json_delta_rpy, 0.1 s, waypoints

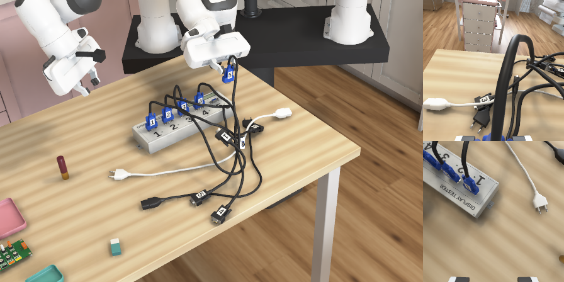R 725 -461 997, 15 45 -88, 94 -34 -1, 39. L 600 -90 957, 80 44 -41, 53 -84 13, 30. Camera 2045 -56 1852, -78 -5 -63, -2 100 -6

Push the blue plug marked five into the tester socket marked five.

{"right": {"position": {"x": 0.5, "y": 0.2, "z": 0.0}, "rotation": {"roll": 0.1, "pitch": 0.0, "yaw": 0.0}}, "left": {"position": {"x": -4.1, "y": -30.0, "z": -16.0}, "rotation": {"roll": 5.2, "pitch": 2.6, "yaw": 2.4}, "grip": 0.00}}
